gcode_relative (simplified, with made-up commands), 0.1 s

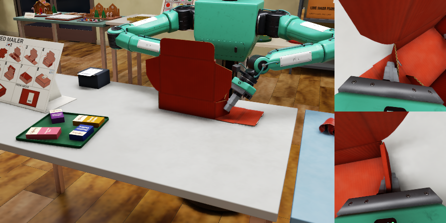R 584 -117 22, 45 -2 -89, -5 -100 0, 9. L 633 169 47, 41 -43 -81, -73 -69 0, 0. Base. Camera 1884 459 567, -84 -37 -39, -41 91 0

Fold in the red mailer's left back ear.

T1 G91 G1 X0.0 Y0.0 Z0.0 A0.0 B0.0 C0.0 S0.0
T2 G91 G1 X-3.2 Y-7.8 Z1.8 A1.2 B1.1 C6.8 S0.0
